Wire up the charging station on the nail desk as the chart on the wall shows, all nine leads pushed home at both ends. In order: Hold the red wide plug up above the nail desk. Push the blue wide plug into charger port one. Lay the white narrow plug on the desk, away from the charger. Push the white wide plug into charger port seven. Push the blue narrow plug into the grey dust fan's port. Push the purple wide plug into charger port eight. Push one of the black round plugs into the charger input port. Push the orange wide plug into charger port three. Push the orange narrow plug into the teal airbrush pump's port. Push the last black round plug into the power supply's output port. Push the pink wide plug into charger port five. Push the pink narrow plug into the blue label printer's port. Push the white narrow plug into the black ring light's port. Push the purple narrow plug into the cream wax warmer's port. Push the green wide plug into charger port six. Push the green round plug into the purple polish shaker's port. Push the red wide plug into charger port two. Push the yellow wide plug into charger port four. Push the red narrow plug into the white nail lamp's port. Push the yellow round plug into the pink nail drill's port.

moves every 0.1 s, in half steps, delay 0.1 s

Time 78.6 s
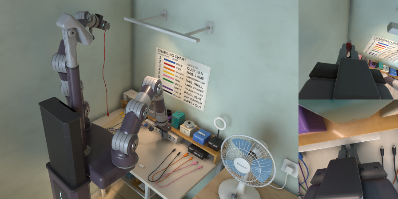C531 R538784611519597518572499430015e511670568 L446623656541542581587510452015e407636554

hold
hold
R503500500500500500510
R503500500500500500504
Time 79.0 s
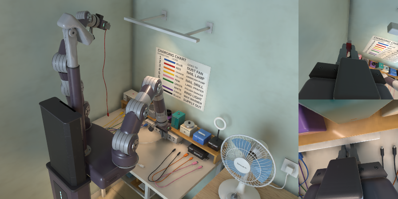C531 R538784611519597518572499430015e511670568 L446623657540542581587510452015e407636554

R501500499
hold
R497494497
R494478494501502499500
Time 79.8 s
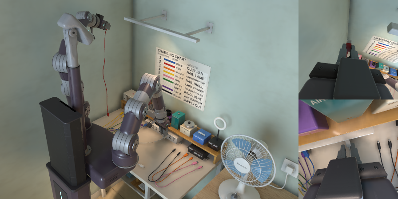C531 R536777609521596517564500423019e508665565 L446623657540542581587510452015e407636554

R440488458499566501503
R426498449499570501500e450484500 Le500502500
R419504444499572501500
R418506443499574501500
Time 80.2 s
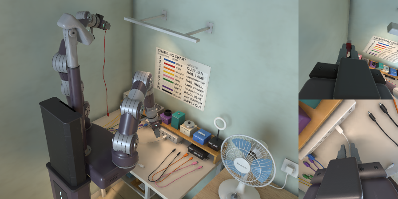C531 R523775600526596505520500402019e499660563 L446623657540542581587510452015e407636554

R418506443499574501500
R417506441499572501500
R416506444499572501500
R415506446499572501500
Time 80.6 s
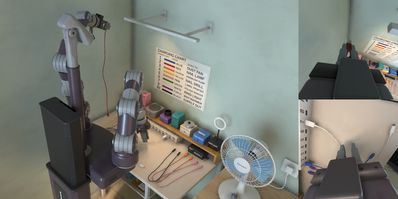C531 R506776589525596492466501406022e488659562 L446623657540542581587510452015e407636554

R416508444499572501500
R425506450500566503500
R435504457500556503500
R450504468500542503500
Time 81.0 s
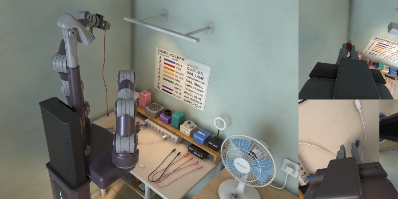C531 R489777578518596481425501434022e480659561 L446623657540542581587510452015e407636554

R467502479499528501500
R483500488499514501500
hold
hold
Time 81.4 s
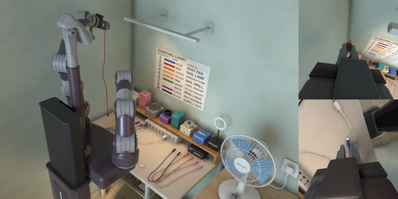C531 R483778574515596478414501448022e476659560 L446623657540542581587510452015e407636554

hold
hold
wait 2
R501516501500502500500
R500534503
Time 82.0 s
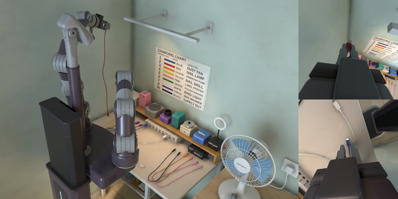C531 R483778574514596478414501448022e476659560 L446623657540542581587510452015e407636554

R501540504501502501500
R501536501501502501500
R501528499
R502518496
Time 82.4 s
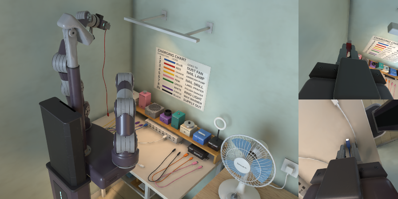C531 R483786575513596477414500450022e477665566 L446623657540542581587510451015e407636554

R502512496
R502508496
hold
R501502499500500500478
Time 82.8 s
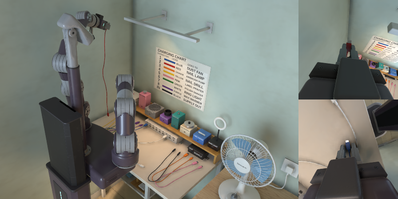C531 R483789574513597478413500450022e477667567 L446623657540542581587510452015e407636554

hold
hold
hold
hold
hold
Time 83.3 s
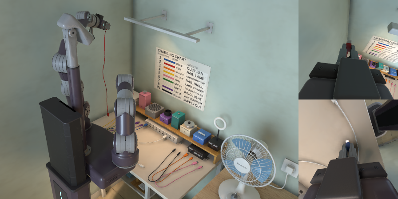C531 R483789575513597478413500450011e477667567 L446623657540542581587510451015e407636554

R499478501
R497454506500496500500
R503434500500488500500
R514422492499480501500
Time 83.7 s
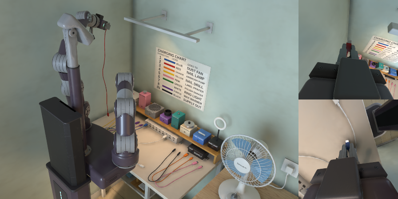C531 R483782575514597478415501448011e476664565 L446623657540542581587510451015e407636554

R524414485499472501500
R530410482499464499500
R532410481499462496500
R530414485497462494500
